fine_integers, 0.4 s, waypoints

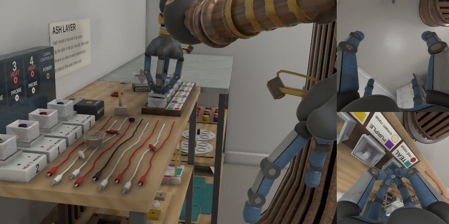R 462 -181 84, 11 8 -99, 13 99 10, 9, tips 0 -14 179, 14 0 179, 0 15 178, -14 0 179. L 196 755 138, 0 0 -100, 0 -100 0, 195, tips 0 110 179, 110 0 179, 0 -110 179, -110 0 179. Camera 408 1224 399, 2 -96 -27, -100 -2 3
46186,-18124,8407,2005,30282,1347,885,0,-1358,17860,1438,7,17855,22,1488,17845,-1385,-25,17877,19564,75461,13840,-31409,7,28,19540,0,10971,17885,10980,1,17880,-1,-10981,17880,-10983,1,17879

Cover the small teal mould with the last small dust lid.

46880,-17674,7887,2049,30847,671,0,0,-612,17445,217,13,17242,20,264,17237,-167,-20,17171,19563,75462,13844,-31413,11,32,19540,0,10970,17885,10980,1,17880,-1,-10982,17880,-10984,1,17878
